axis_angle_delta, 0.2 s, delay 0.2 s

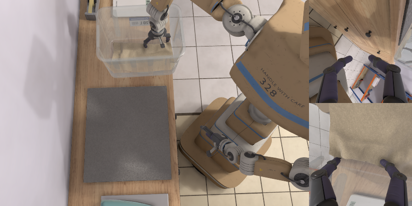R 47 -625 27, -6 -8 -99, 87 -50 -1, 102, tips 0 -60 146, 0 59 147. L 222 -135 -24, -14 -70 -70, 7 -72 69, 40, tips 0 28 146, 0 -28 147. Camera 623 -108 1328, -24 -22 -95, -68 73 0

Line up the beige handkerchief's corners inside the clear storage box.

right position: 0.0 0.0 -0.6; gripper: 10.3; thumb: 0.0 0.0 0.0; index: 0.0 0.0 0.0
left position: 0.0 0.0 0.0; gripper: 4.0; thumb: 0.0 0.0 0.0; index: 0.0 0.0 0.0
